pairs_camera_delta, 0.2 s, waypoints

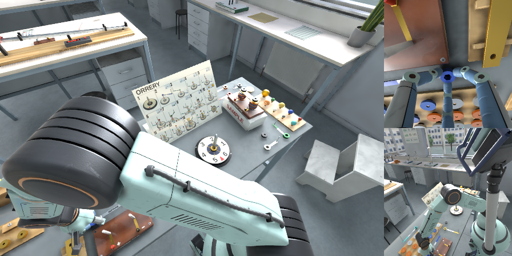R -363 339 593, -4 58 81, -99 -10 3, 24, tips 0 -20 145, 17 10 145, -18 10 146. Base. Camera 1540, 0 -63 -78

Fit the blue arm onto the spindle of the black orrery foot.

position x=+0 y=-18 z=-22 rotation rx=+0.0 ry=-0.4 rz=-0.4 grip=-14 thumb thumb_x=+0 thumb_y=+18 thumb_z=-8 index index_x=-23 index_y=-12 index_z=-13 middle middle_x=+23 middle_y=-12 middle_z=-13 | base forward=-1 left=+0 turn_left=+0.0
